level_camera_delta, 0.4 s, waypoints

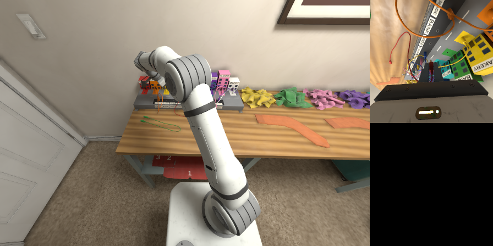R -83 435 650, 48 83 28, -48 -2 88, 10. Base. Camera 578, 0 76 65, 100 0 0

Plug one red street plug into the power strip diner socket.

R500522502499500499490 B500500500
